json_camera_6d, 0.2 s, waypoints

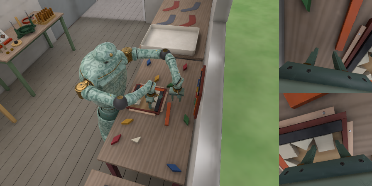R 98 89 1547, 9 67 74, -31 72 -62, 63. L 295 53 1522, 9 66 74, -97 -10 21, 47. Base. Camera 1242, -9 -67 -74
{"right": {"position": [0.098, 0.089, 1.547], "rotation": [0.948, 0.171, -0.270, -0.307, 0.724, -0.618], "gripper": 0.063}, "left": {"position": [0.295, 0.053, 1.522], "rotation": [-0.210, 0.741, -0.638, -0.974, -0.098, 0.206], "gripper": 0.047}, "base": [0.000, 0.000, 0.000]}

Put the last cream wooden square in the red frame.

{"right": {"position": [0.098, 0.089, 1.548], "rotation": [0.948, 0.170, -0.270, -0.307, 0.723, -0.619], "gripper": 0.067}, "left": {"position": [0.295, 0.053, 1.522], "rotation": [-0.210, 0.741, -0.638, -0.974, -0.098, 0.206], "gripper": 0.047}, "base": [0.000, 0.000, 0.000]}
